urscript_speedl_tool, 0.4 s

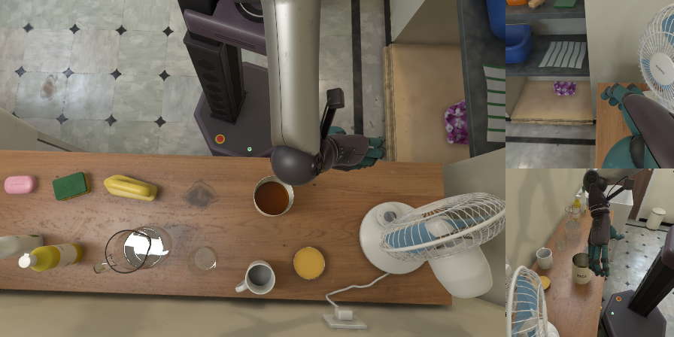R 185 649 199, 4 80 60, 95 15 -27, 96, tips 15 -36 106, 21 130 107, 4 131 108, -13 131 104, -30 123 86. Camera 976, -1 99 17, 100 1 0

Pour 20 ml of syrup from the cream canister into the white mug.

speedl(in_tool([0.014, -0.037, 0.039, 0.59, -0.05, -0.39]), a=5)
rq_move(0)
set_thumb([0.000, 0.000, 0.000])
set_index([0.000, 0.000, 0.000])
set_middle([0.000, 0.000, 0.000])
set_ring([0.000, 0.000, 0.000])
set_little([0.000, 0.000, 0.000])
